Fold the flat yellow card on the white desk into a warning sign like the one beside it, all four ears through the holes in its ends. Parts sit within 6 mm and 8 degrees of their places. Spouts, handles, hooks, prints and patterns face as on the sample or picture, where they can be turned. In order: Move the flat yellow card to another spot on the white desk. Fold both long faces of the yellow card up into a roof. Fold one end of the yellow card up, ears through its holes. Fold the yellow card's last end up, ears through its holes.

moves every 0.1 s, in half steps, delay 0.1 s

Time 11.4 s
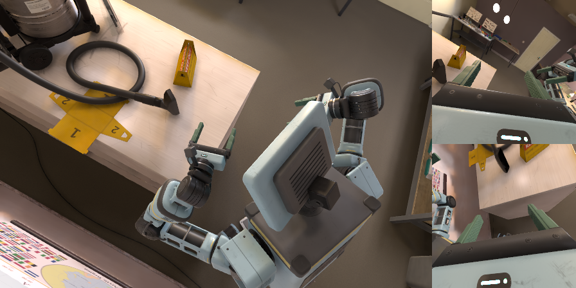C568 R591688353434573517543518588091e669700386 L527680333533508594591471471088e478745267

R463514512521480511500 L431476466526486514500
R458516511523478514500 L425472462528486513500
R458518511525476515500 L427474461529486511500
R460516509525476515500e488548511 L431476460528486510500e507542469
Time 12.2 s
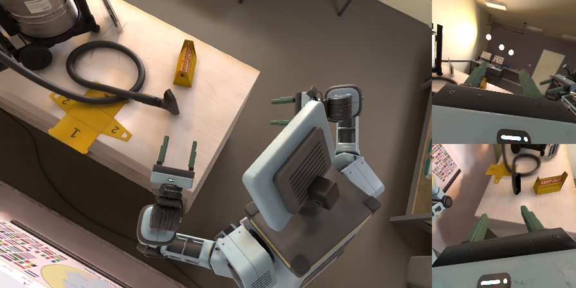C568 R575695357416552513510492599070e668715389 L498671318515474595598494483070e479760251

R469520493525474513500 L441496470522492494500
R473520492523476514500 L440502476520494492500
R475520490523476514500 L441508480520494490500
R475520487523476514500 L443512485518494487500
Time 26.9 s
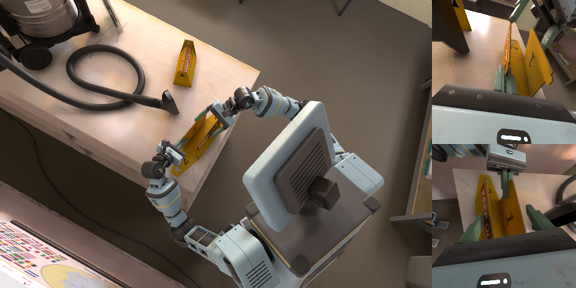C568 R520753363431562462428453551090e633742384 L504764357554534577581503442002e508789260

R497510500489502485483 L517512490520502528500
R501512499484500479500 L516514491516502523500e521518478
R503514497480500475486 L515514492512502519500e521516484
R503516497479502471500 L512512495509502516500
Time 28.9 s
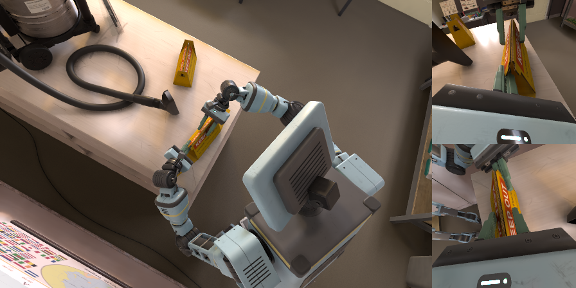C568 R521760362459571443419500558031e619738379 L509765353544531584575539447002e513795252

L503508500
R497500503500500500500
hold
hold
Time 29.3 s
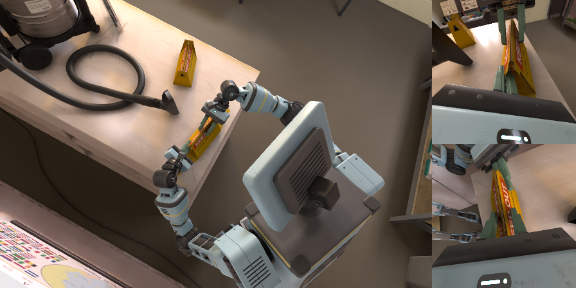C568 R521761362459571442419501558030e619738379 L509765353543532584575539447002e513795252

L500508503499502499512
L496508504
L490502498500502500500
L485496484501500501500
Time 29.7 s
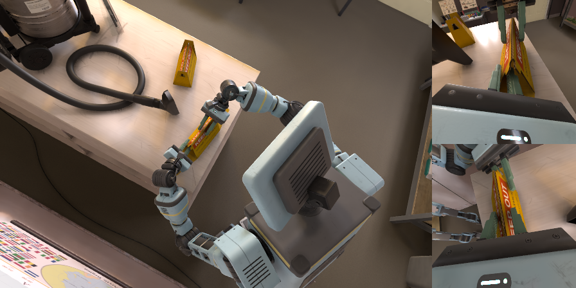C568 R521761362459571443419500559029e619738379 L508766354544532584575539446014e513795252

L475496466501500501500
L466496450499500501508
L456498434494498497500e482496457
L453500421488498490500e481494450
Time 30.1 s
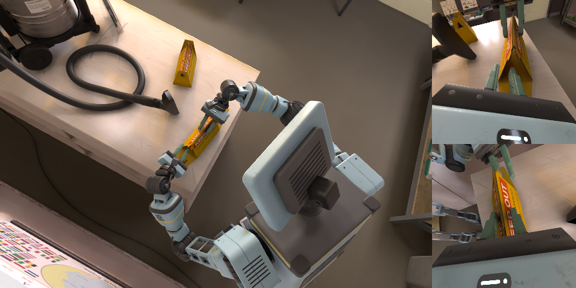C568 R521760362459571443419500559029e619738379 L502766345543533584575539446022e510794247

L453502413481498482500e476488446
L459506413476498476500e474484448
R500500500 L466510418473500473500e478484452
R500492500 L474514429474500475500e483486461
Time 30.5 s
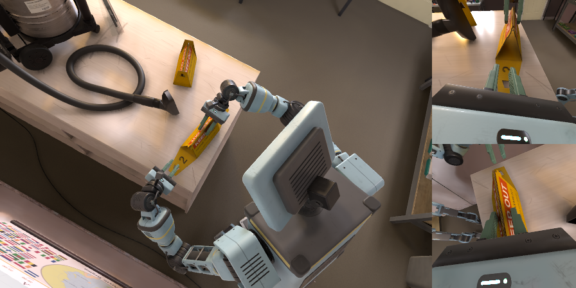C568 R521760362459571443419500559029e619738379 L493767327547539579580520443022e505792235

R500472500 L481528447478500479500
R500454500 L489540464485500487500
R500452500 L498536486493500493500
R500466500 L507528507
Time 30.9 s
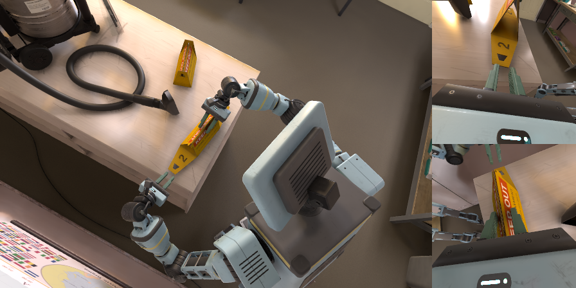C568 R521753362459571443419500559029e619735380 L489773316553542574581501442022e504790228

R500482500 L520518528
L528508540
R500506500 L529500541
R500514500 L525496534
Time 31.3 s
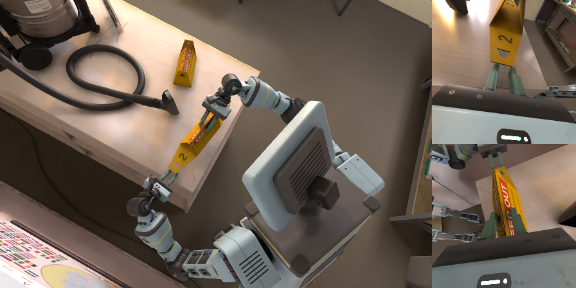C568 R521750362459571443419500559029e618732380 L493776322553542574581500441022e506792230

R500530500 L519492526499500501500e500502524
R501544499 L515486522e497500524
R500546500 L515482522496500501500
R500534500 L517476525493500504500
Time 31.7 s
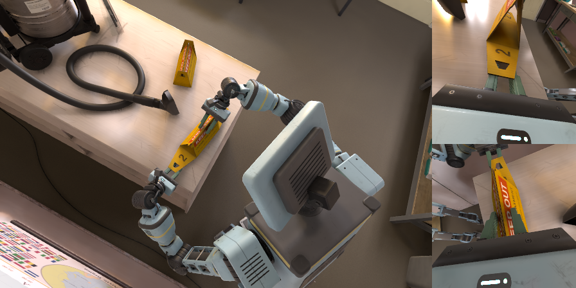C568 R521757362459571443419500559029e619736379 L497774328553543573581500441022e506792234

R499522499500500500490 L520472528491500508500
R500516500 L523470531488500511500
R500508500 L524474535487498509500
L524482535488498508500
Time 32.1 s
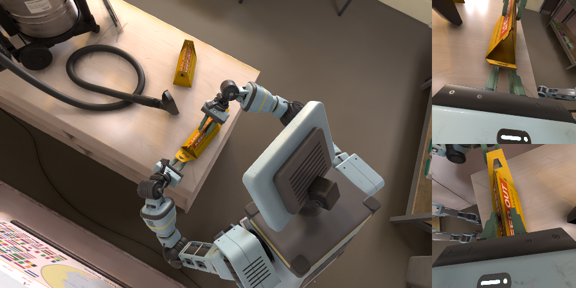C568 R521760362459571442419500559028e619738379 L502768334550552569581500441022e501789241

L523488531491500505500
L519492526
L515496522e506500524
L512498519e508502520
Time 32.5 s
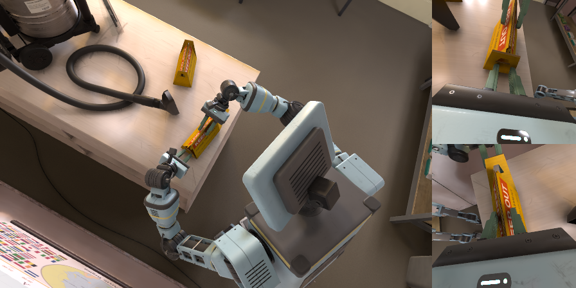C568 R521760362459570442419500559028e619738379 L507765341548557566581500442022e498785249

L511498515e505500514
L512500516
hold
hold
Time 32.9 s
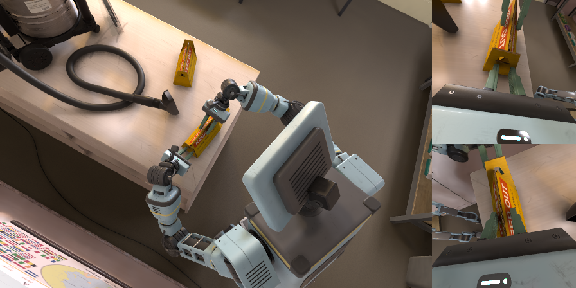C568 R522761363459571443419500559028e620738379 L508765343548558566581500442022e499785252

hold
L500500497
L494500487
L485504481
L483506478500500500500
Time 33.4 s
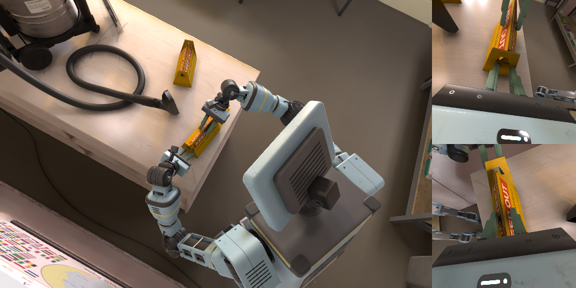C568 R521760362459571443419500559028e619738379 L508765342548557566581500442022e499785251

L484508479
L488508484
L492504491
hold
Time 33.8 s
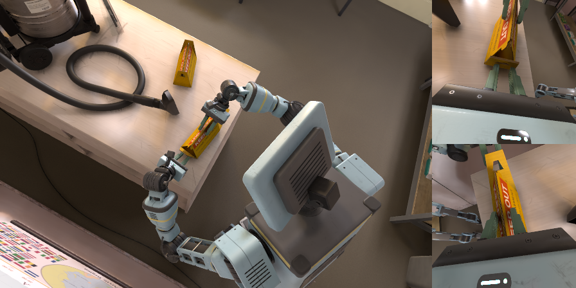C568 R521760362459571442419500559028e619738379 L504767337548557566581500442022e498786246

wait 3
R500500500500500500500
hold
L500500500
hold
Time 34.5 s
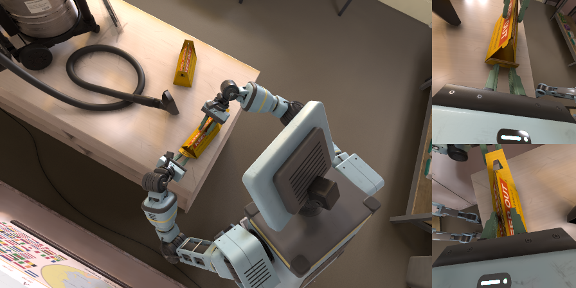C568 R521760362459570442419501559028e619738379 L504767337548557566581500442022e498786246

R499500501500500500510
R499500501500500500506
hold
hold
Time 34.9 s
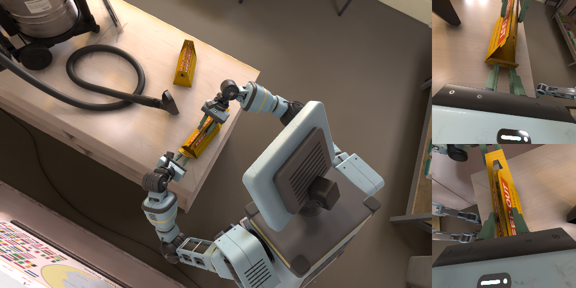C568 R521760362459571442419500559035e619738379 L504767337548557566581500442022e498786246

hold
R499504499503500503500
R497508500507500507500
R499508501509500510500
R497506503509500510500
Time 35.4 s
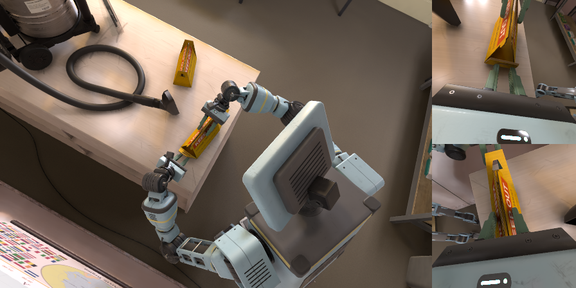C568 R521761362456571445419495558034e620739380 L504767337548557566581500442022e498786246

hold
R499504501503500503500
R500504500501500501490
R500504500500500500490
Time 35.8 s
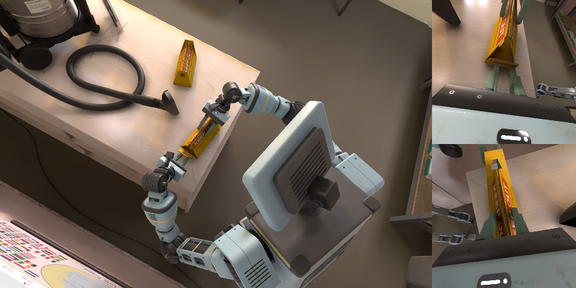C568 R520761362453570447419490558034e622740380 L504767337548557566581500442022e498786246

R500504500500500500490
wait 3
L502498514
L507496526
L511496527
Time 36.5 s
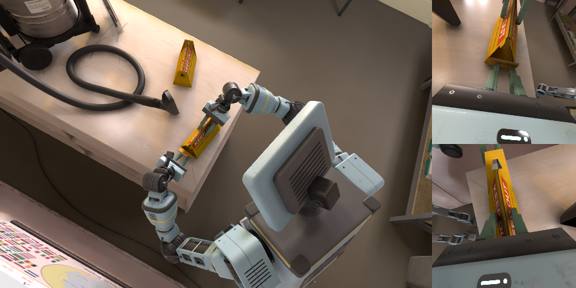C568 R520761362453570447419490558032e622740380 L504766338548557566581500442022e498786247

L512496522
L510496517
L508498512
L508500509
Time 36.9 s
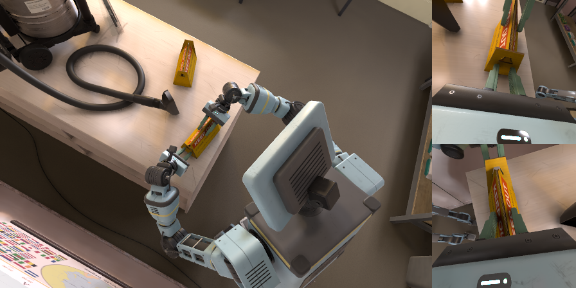C568 R520761362453570447419490558032e622740380 L507765343548557566581500442022e498785251

L507500507
L505500509
L504502507
hold
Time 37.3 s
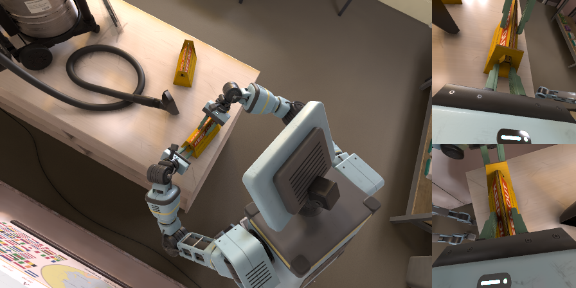C568 R521761363453570447419490559032e622740380 L508765344548558566581500442022e498785252

hold
hold
R497500497499500499514 L491492487499500501500
R499496499496500496500 L481482474496500504532
R507476507495500494500 L483466478493500507500
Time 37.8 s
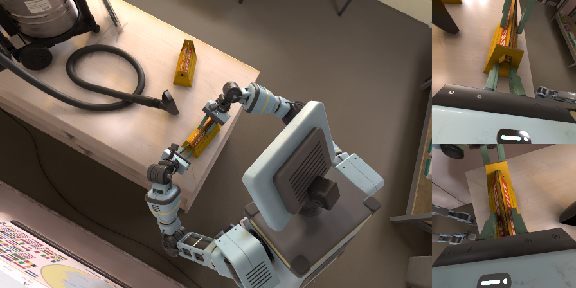C568 R521761363453571447419491559033e622740380 L507765344548558566581500442022e498784252

R517456519493500493500 L495452491490500507500
R532448538493500493500 L501436501488500508500e456442529
R541454554493502495500 L504432507487500509500e445422526
R551466565490504501500 L512440519488500508500e452422533
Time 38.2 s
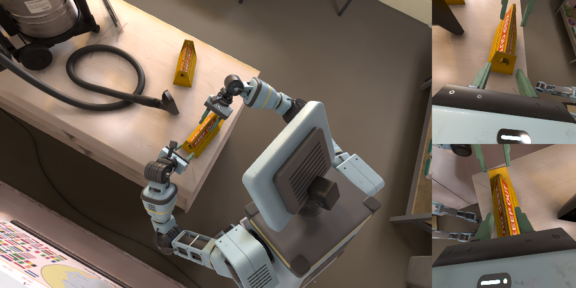C568 R524753367457570444419498559046e622735381 L505755341544565562581500442054e490776255

R559484571487504506476 L525454537490500507500e471434545
R565502571487508509500 L537476553491500505500e494456556
R569510570487510512500 L544494563496500504500
R570522566487510512500 L547512563
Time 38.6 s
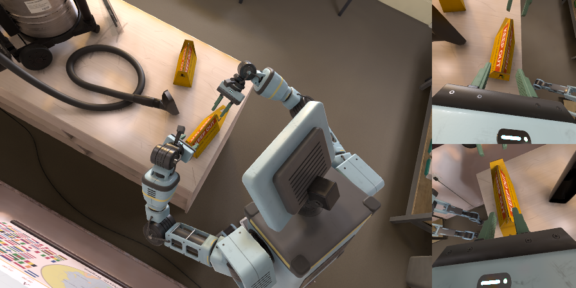C568 R536749382452564440422500562028e632735385 L510745348541572556581500442054e483761265

R572526561488510511500 L545522562
R571534554490510509500 L541534557
R570542550490510509500 L537544550500500500500
R559548541490508509500 L531546540
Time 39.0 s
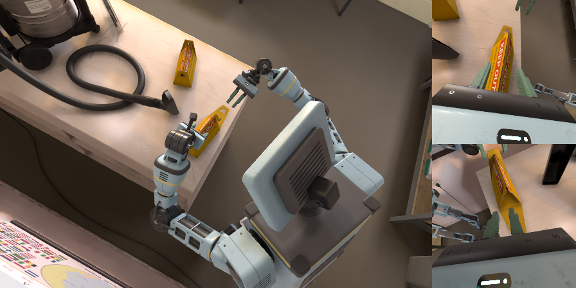C568 R552755396442553438427500568022e647743387 L520749362540573555581500441054e489761275

R547554533491506508500 L524542532
R531558523493504507500 L515534522
R522560515494502505500 L509524513501500501465
R512548508 L504512504
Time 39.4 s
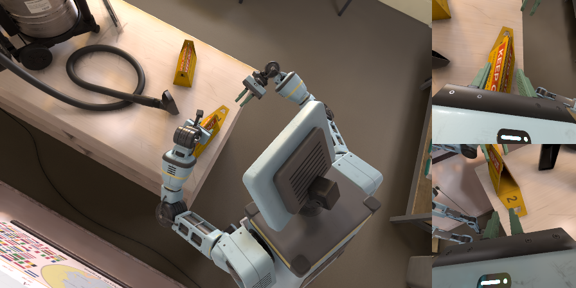C568 R563766403436545438430500572022e655750385 L526758369540573555581500441054e493765278

R506532503499500501500 L501506501500500500500
hold
R500504500
hold
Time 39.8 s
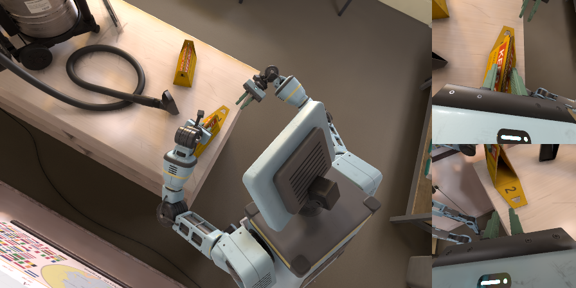C568 R564774405435542437431500572022e656753384 L526760370540573555581500441028e494765278

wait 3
R497502500 L500484500500504500500
L501468499500508500500
R497506497 L503458497500514500500e500478521
R496508496 L503462497500518500500
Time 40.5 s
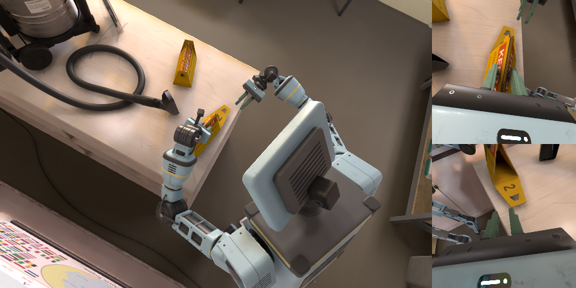C568 R564774404435543437431500572022e655753384 L526756370542573554579500439028e493763279

R490510492 L503470497500518500500
R486508488 L503478497500516500500
R476506476 L501488499500510500500
R468504467 L500496500
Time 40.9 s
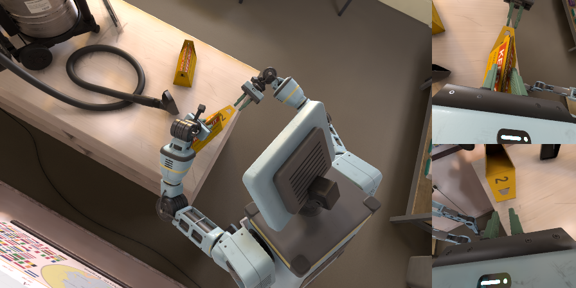C568 R562776403435543437431500572022e655754383 L527750369548573548571500429028e493759283

R463502466 L500504500
R466498469 L500512500
R474492475 L500528500
R481488482501500499500 L501542499
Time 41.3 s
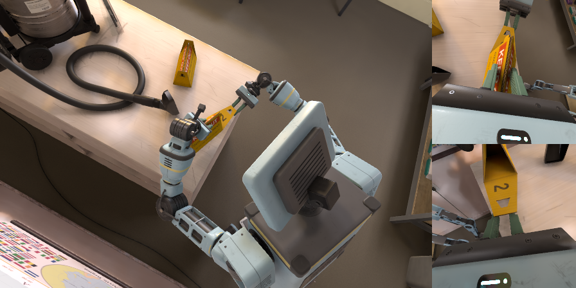C568 R555776396435543437431500572022e653756383 L527750369549573548570500428028e493759283

R481482482503500497500 L501544499
R478476479504500496500 L500536500
R473472473509500492500 L501522501
R466470469509498489500 L503518503
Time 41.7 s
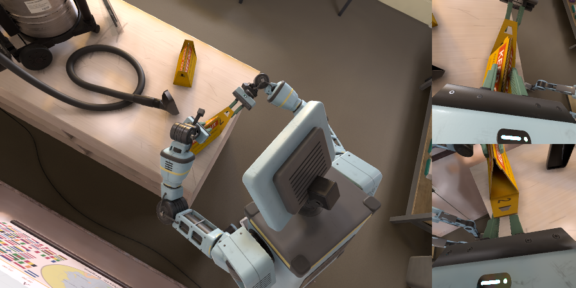C568 R551772392436546438431500572022e652755383 L527758369549573548570500429028e494763280

R466474471509500489500 L500508500
R469482472510500491500
R473486473507500493500
R476490479504500496500
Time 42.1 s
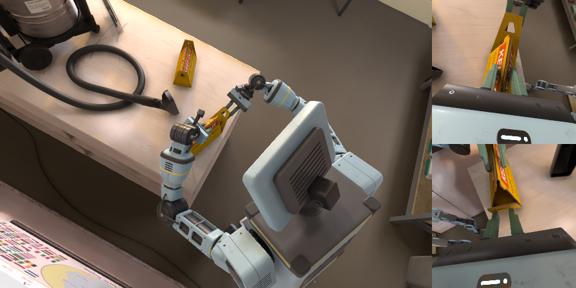C568 R544767385440555442430500572022e647750384 L527760369549573548570500428028e494764279

R480496483
R484498485
R486500488
R488500490
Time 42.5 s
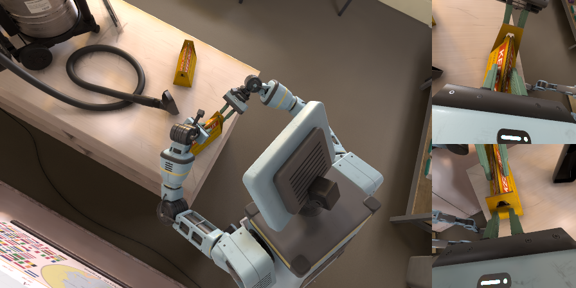C568 R540766381441558443430500572022e644749384 L527760369549573548570500428028e494764279

hold
hold
hold
R507496507 L501506501497500500540
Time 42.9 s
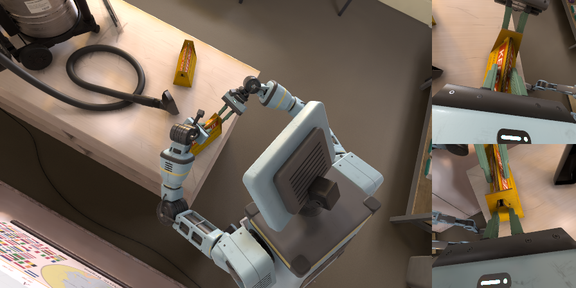C568 R539766380441558443430500572022e643749384 L527760369549573548570500428028e494764279

R518492516500500500540 L501502501497500500540
R534482526500500500540 L497482500500500500540
R547472525500500500540 L490460492500500500532
R556460520500500500540e546476512 L483442481
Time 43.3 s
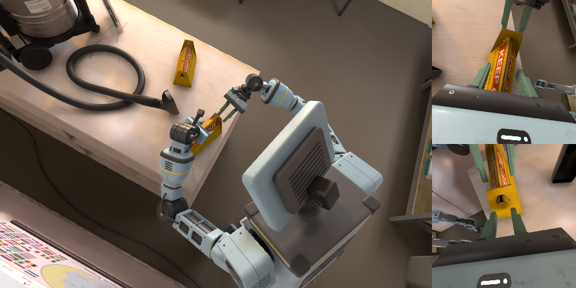C568 R542764383441558443430500572036e646748385 L527759369549573547570500428063e494763280

R562452514500500500529 L478430466
R559450506 L471430445
R553452495 L472440428
R547454487 L478452423e459478448
